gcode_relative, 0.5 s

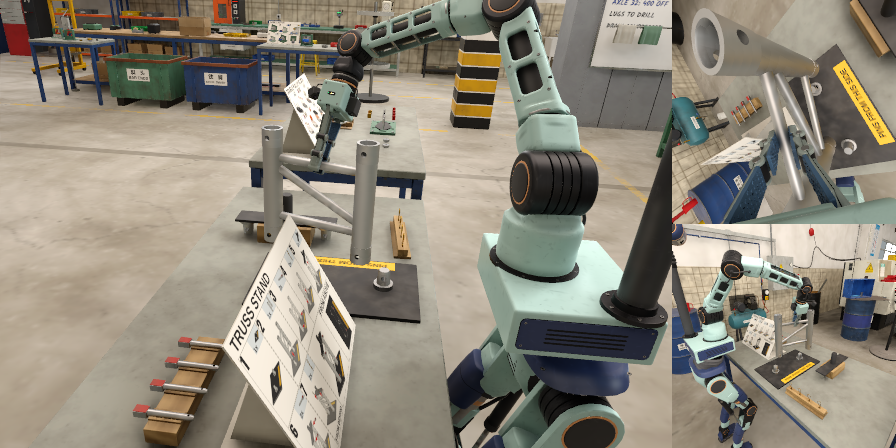R 454 -280 323, 24 45 -86, -27 -82 -51, 18. Base. Camera 322 783 671, 7 -90 -42, -99 -10 4

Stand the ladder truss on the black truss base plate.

G91 G1 X-49.0 Y3.4 Z-4.6 A0.1 B-0.2 C15.3 S0.3
